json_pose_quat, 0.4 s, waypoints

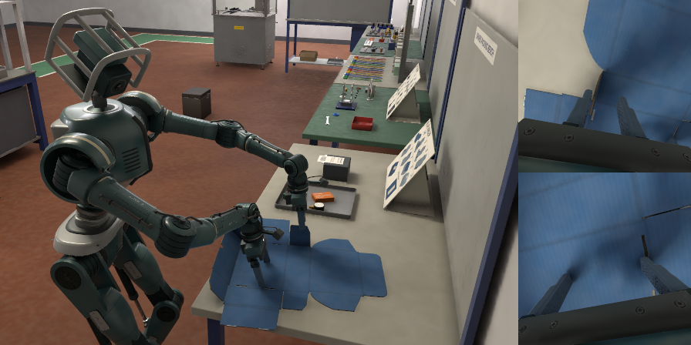R 514 -50 17, 27 0 -96, -1 -100 0, 109. L 623 115 102, 15 -1 -99, 2 -100 1, 40. Base. Camera 631 -1226 903, -11 90 -42, 99 12 1
{"right": {"position": [0.514, -0.050, 0.017], "rotation": [0.000, 0.991, -0.007, 0.136], "gripper": 0.109}, "left": {"position": [0.623, 0.115, 0.102], "rotation": [0.004, 0.997, 0.012, 0.074], "gripper": 0.040}, "base": [0.000, 0.000, 0.000]}

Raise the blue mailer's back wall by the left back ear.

{"right": {"position": [0.512, -0.055, -0.005], "rotation": [-0.007, 0.992, -0.004, 0.127], "gripper": 0.110}, "left": {"position": [0.633, 0.130, 0.059], "rotation": [0.005, 0.997, 0.012, 0.070], "gripper": 0.026}}
